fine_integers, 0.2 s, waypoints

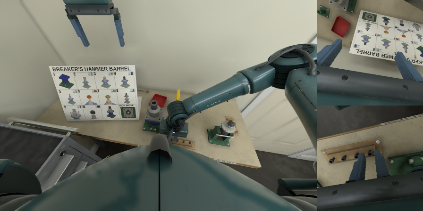R 322 -61 49, 1 0 -100, 16 99 0, 20. L 499 185 407, 0 0 -100, 0 100 0, 110. Base. Head 0 50. Camera 106 0 546, 64 0 -77, 0 -100 0
32202,-6082,4871,2537,31251,-26,1957,49894,18452,40715,-21,31409,-3,11000,0,0,0,46,8713

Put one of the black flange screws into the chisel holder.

32258,-6231,3834,2547,31248,-16,1957,49895,18452,40715,-21,31410,-3,11000,-2,-1,0,35,8691
